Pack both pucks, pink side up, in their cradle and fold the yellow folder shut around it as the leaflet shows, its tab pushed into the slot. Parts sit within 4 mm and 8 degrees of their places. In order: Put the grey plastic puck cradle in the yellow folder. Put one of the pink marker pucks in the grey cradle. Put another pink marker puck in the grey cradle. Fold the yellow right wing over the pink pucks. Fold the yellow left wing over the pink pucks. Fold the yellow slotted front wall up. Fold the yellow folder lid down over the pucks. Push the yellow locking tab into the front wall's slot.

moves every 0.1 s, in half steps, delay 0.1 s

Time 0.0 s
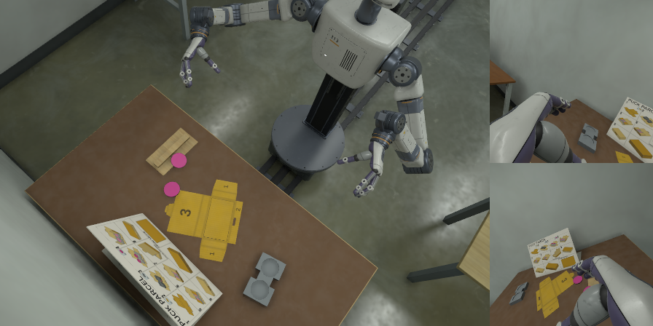C567 R477771443547544423417493445096t515488623i521606624m504606625r487607622l472604602e506806550 L594765348420550466473520594096t515512623i521394624m504394625r487393622l472396602e680809381

hold
B505500494
B517500480
B534500462
B548501446
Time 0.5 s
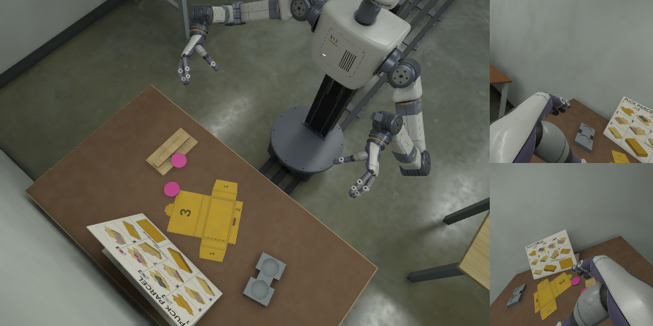C567 R474770446544544421415493448096t515488623i521606624m504606625r487607622l472604602e505806551 L588764347419549469476520595096t515512623i521394624m504394625r487393622l472396602e676809378

B554503439
B554505439
B546506447
B532506462
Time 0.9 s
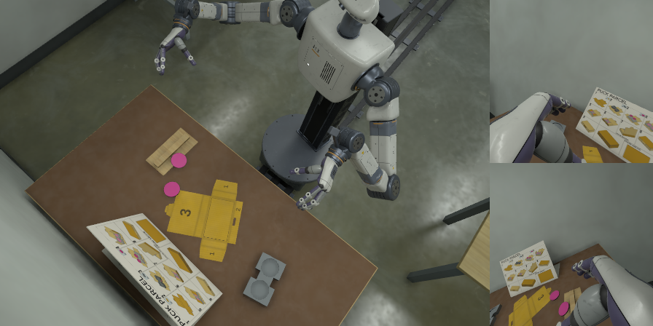C567 R454771454532544416408494461096t515488623i521606624m504606625r487607622l472604602e502806554 L552765339415550481490520597096t515512623i521394624m504394625r487393622l472396602e643809356

B514504482
hold
hold
hold
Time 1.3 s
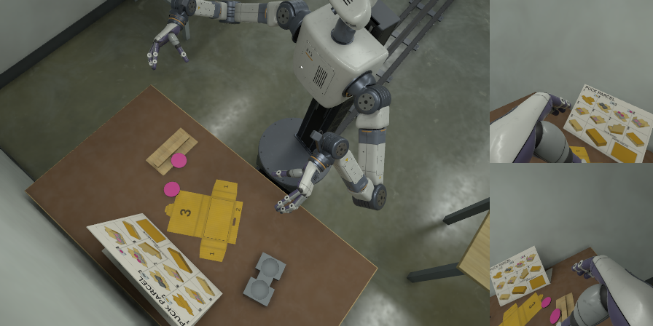C567 R447771458527544414406493468096t515488623i521606624m504606625r487607622l472604602e502806554 L537765337414550487497520598096t515512623i521394624m504394625r487393622l472396602e629809347

hold
hold
hold
hold
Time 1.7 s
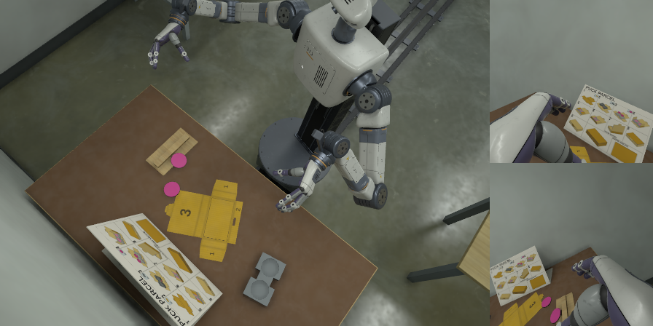C567 R447771458527544414406493468096t515488623i521606624m504606625r487607622l472604602e502806555 L538765337414550487497520598096t515512623i521394624m504394625r487393622l472396602e629809347

hold
hold
hold
hold
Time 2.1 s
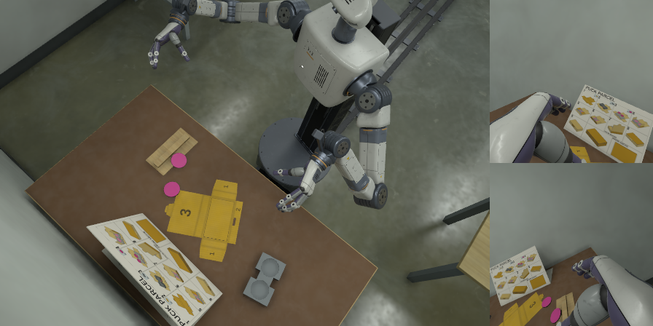C567 R448771458526544414406493468096t515488623i521606624m504606625r487607622l472604602e502806555 L538764337414550487497520598096t515512623i521394624m504394625r487393622l472396602e629809347

Li498500500m500512501r500507501l500501500
Li496500500m500543488r500533498l502518507
Li495500500m501559464r502562474l505549500
Lm502545454r502556453l507563475
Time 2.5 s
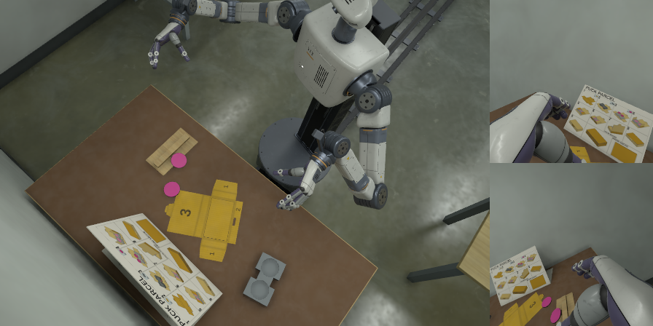C567 R448771458526544414406493468096t515488623i521606624m504606625r487607622l472604602e502806554 L538764337414550487497520598095t515512623i519394624m504410625r487404623l472400604e629809347

Li498500500m502521464r503532451l505546453
Lm501505484l503518460
Lm501502493r500501490l500501479
Lm500501496l501500496
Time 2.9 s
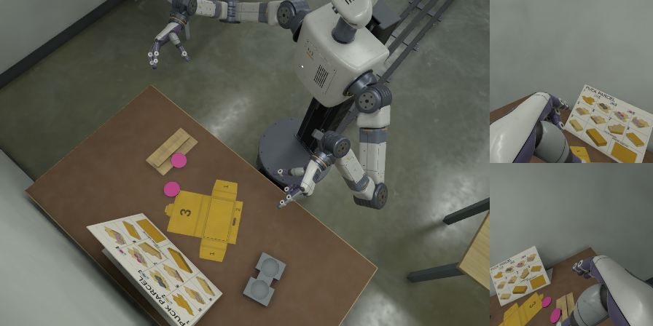C567 R448771458527544414406493468096t515488623i521606624m504606625r487607622l472604602e502806554 L538765337414550487497520598072t515512623i516395624m506456579r490460572l478463567e629809347

Rm500499500 Lm500500497r500500498l501500498
Ri498500500m500488501r500494501l500499500 Ll500499498
Ri496500500m500457488r500467498l502482507 Lr500500498l500499498
Ri495500500m502442464r502438474l505451500 Lr500500498
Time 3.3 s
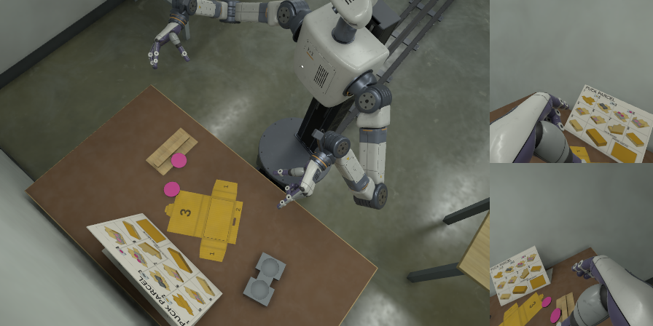C567 R448771458527544414406493468096t515488623i521606624m504604626r487606622l472604602e502806554 L538764337414550487497520598072t515512623i516395624m506456575r490460569l479462561e629809347

Rm502455454r502444453l507437475
Ri498500500m502479464r503468451l505454453
Rr502492471l503482460
Rm500498493l500499479
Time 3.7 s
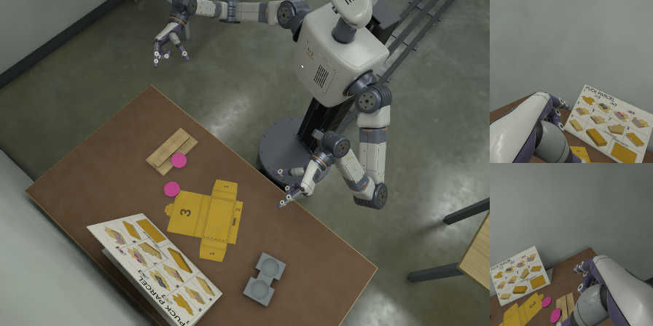C567 R448771458526544414406493468072t515488623i516604624m506545580r490540575l478537572e502806554 L538764337414550487497520598072t515512623i516395624m506456575r490460567l478461560e629809347

Rm500499496r500500498l501500496
Rr500501496l501501497
R502498497497500496500
R506492490491498491500r500500498l500500499
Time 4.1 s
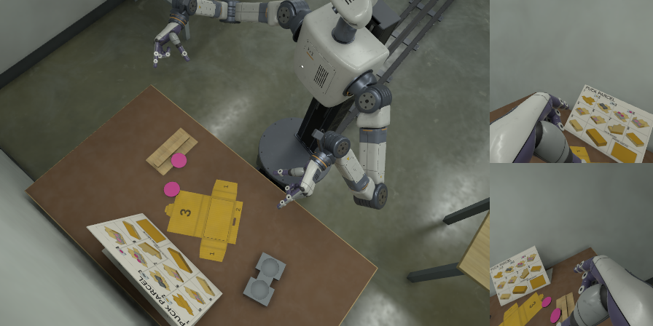C567 R448771458527544414406493468071t515488623i516605624m506543575r490540568l479538561e502806554 L538765337414550487497520598072t515512623i516395624m506456575r490460567l478461560e629809347

R510486483484496484500r500500499l500500499e498504495
R514482476478494478500e498504492
R516476470472492468500e497504489
R521468466465490460500e495510484
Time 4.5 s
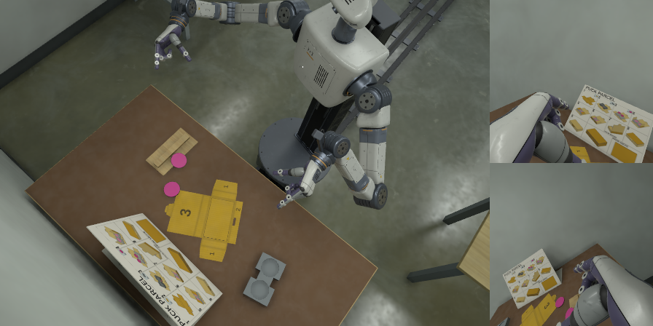C567 R450767454534529411406501465071t515488623i516605624m506543575r490540566l479539560e502806553 L538764337414550487497520598072t515512623i516395624m506456575r490460567l478461560e629809347

R519460465461488451500e495510481
R520454463457486442500e495512477
R515448465453484433500e494512474
R511446467450480425500e493516471
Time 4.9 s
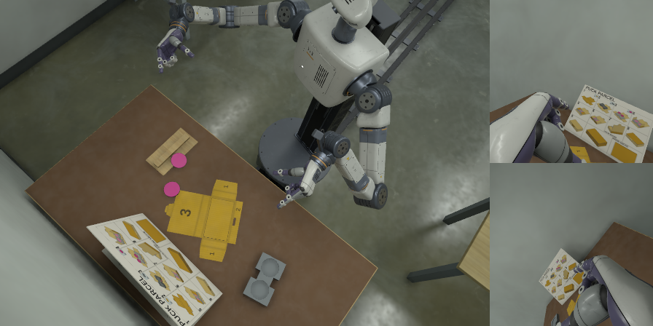C567 R454757447545490411414522454071t515488623i516605624m506543575r490540566l479539560e500808549 L538764337414550487497520598072t515512623i516395624m506456575r490460567l478461560e629809347

R502444471448476416500e493516467
R494444474447472406500e493516464
R481448476449468398500e492514461
R470458476450464392500e491516458
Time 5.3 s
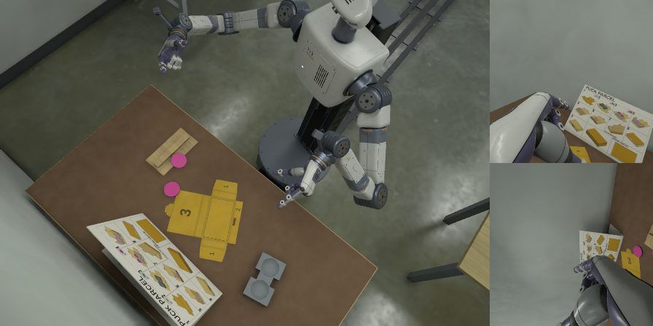C567 R454744442535435433445544429071t515488623i516605624m506543575r490540566l479539560e499811543 L538765337414550487497520598072t515512623i516395624m506456575r490460567l478461560e629809347

R457470474449460385500e492514457
R448488466451456377500e492514452
R441506458454450372500e493510450
R440526446456446368500e492510448
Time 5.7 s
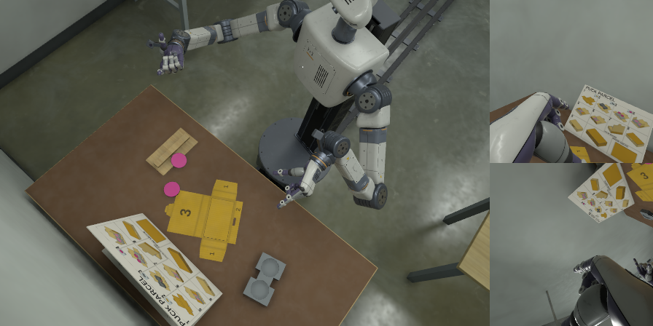C567 R443738438482408464505536407071t515488623i516605624m506543575r490540566l479539560e497813534 L538764337414550487497520598072t515512623i516395624m506456575r490460567l478461560e629809347

R444546432458444365500e492508448
R455564416461442364500e491506447
R470582401463440361500
R492596390467442361500
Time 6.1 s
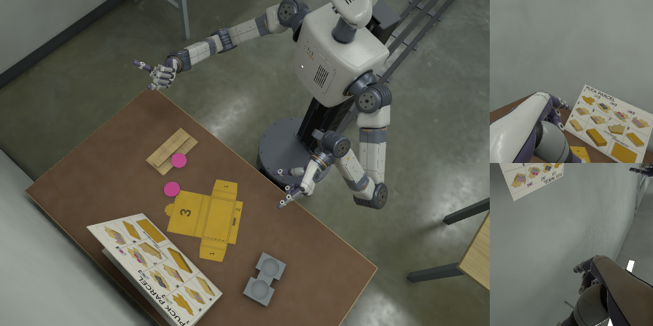C567 R431747426427439469548486413071t515488623i516605624m506543575r490540566l479539560e495815524 L538764337414550487497520598072t515512623i516395624m506456575r490460567l478461560e629809347

R513604381471442354500
R535608380478446353500
R548606392487458358500
R546594420499476374500e489486457
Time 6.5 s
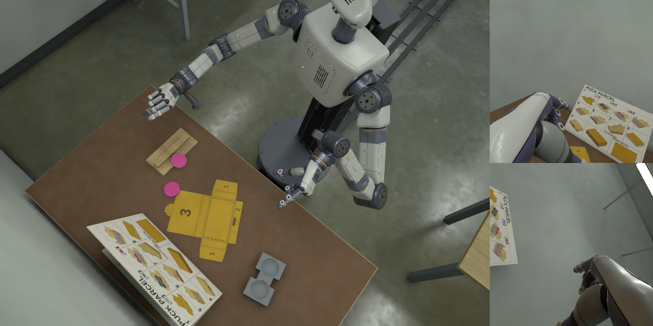C567 R433773399424521438524422443071t515488623i516605624m506543575r490540566l479539560e493814513 L538765337414550487497520598072t515512623i516395624m506456575r490460567l478461560e629809347

R533574452510492396500e485478469
R515554485515508415500e480472482
R510546503518516426500e483472486
R508540514518522435500e483474489
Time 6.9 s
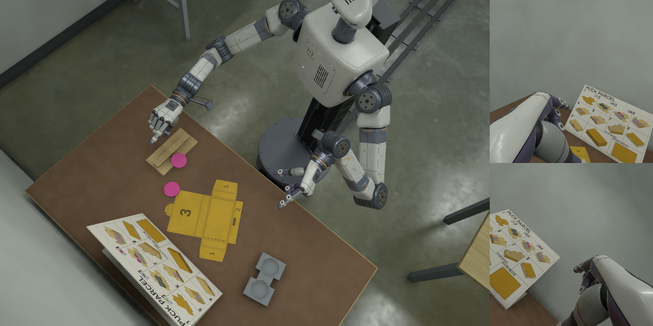C567 R440789390458567439470426440071t515488623i516606624m506543575r490540566l479539560e491811506 L538765337414550487497520598072t515512623i516395624m506456575r490460567l478461560e629809347

R507534520519524442500e485474490
R508532523516528447500e485476490
R507526524514530453500e485476490
R508522527514530458500e488480489
